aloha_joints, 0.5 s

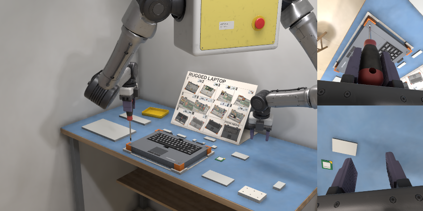R joints -35 25 -16 114 1 -69 66, 171 -281 119, 14 -11 -98, -62 -79 0, 52. L joints 19 27 -36 94 32 -93 89, 456 218 216, 0 0 -100, 82 -58 0, 31. Torso joints 655. Base. Camera -1154 623 829, 89 -30 -34, -32 -95 -1
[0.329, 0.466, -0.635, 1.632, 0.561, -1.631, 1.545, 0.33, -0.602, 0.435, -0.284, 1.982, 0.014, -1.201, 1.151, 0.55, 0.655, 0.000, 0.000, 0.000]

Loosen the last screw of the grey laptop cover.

[0.493, 0.607, -0.935, 1.630, 0.751, -1.489, 0.518, 0.00, -0.603, 0.435, -0.284, 1.980, 0.013, -1.200, 1.151, 0.55, 0.655, 0.000, 0.000, 0.000]
